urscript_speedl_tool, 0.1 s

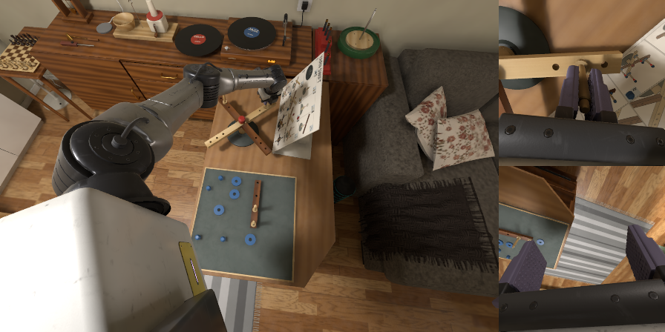R 455 394 -130, 0 100 0, 41 0 -91, 94. L 81 753 647, -11 97 24, 90 0 43, 11. Base. Head 66 68. Camera 908, 0 92 38, 100 0 0

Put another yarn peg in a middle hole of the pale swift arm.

speedl(in_tool([0.000, 0.000, 0.000, 0.00, 0.00, 0.00]), a=5) # right
rq_move(0) # right
speedl(in_tool([0.000, 0.000, 0.000, 0.00, 0.00, 0.00]), a=5) # left
rq_move(189) # left
set_base([0.000, 0.000, 0.00])
set_head([0.00, 0.00])
